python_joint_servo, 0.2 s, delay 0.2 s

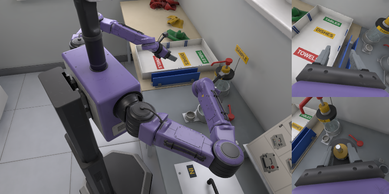R joints 82 68 89 127 25 67 43, 545 -201 184, 71 15 -69, 21 -98 0, 44. L joints 88 58 81 122 17 68 54, 574 168 178, 76 -12 -64, -16 -99 0, 62. Torso joints 763. Base. Camera -161 -609 962, 39 55 -74, 82 -57 0
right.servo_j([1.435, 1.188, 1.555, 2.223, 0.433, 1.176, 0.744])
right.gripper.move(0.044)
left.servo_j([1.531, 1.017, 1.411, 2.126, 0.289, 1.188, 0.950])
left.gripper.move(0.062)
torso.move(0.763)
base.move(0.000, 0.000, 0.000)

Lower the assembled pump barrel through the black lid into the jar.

right.servo_j([1.456, 1.199, 1.564, 2.238, 0.458, 1.196, 0.726])
right.gripper.move(0.060)
